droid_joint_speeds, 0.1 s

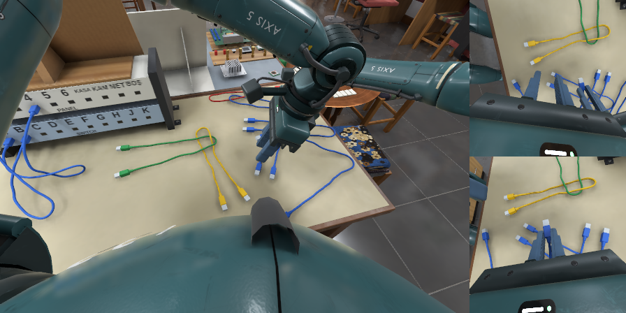R joints 90 22 -109 65 -35 69 85, 500 -27 76, -35 60 -72, 86 51 1, 13. L joints 119 -4 -117 91 -60 83 -6, 381 -10 142, -1 34 -94, 100 4 0, 28. Torso joints 347. Base. Head 8 52. Camera 104 10 467, 61 9 -79, 14 -99 0

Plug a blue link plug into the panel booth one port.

[0.01, 0.00, 0.00, 0.01, 0.00, -0.01, 0.01, 1.00, -0.18, -0.45, -0.09, -0.45, 0.46, -0.02, 1.16, 0.74, -0.001, 0.000, 0.000, 0.00, 0.00, 0.00]
